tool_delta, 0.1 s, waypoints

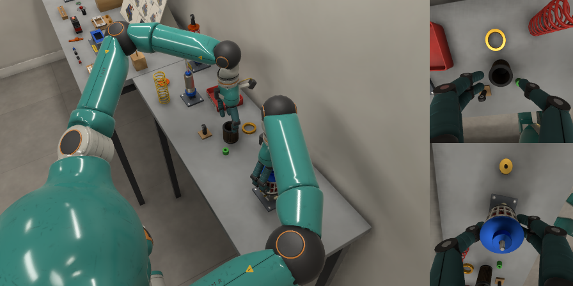R 102 740 528, 0 100 0, -74 0 -67, 51, tips 0 -35 145, 12 33 146, -12 33 146. L -2 741 750, 0 100 0, 30 0 -95, 59, tips 0 39 145, 12 -38 147, -12 -38 147. Base. Camera 826, -5 75 66, 100 7 0

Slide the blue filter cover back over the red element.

R500500499500500501508t500495500i500505500m500505500 L501500501500500500501t500501500i500500500m500499500 B500500500
